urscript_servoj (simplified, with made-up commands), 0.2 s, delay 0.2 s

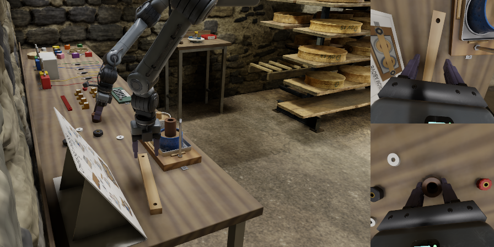R joints 44 23 -88 49 -27 -23 -85, 554 -216 32, 35 3 -93, 7 -100 0, 45. L joints 67 50 -125 89 -31 -7 -142, 368 314 97, 1 -16 -99, -100 -2 0, 61. Torso joints 732. Base. Camera 458 1302 653, -20 -89 -41, -98 22 1
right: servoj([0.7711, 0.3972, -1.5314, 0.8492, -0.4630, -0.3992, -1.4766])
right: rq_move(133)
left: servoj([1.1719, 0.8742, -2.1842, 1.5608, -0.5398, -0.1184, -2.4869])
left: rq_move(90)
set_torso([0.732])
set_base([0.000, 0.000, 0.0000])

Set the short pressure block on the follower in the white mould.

right: servoj([0.7824, 0.4364, -1.5236, 0.9328, -0.4895, -0.4367, -1.4572])
right: rq_move(161)
set_base([0.000, 0.000, 0.0003])
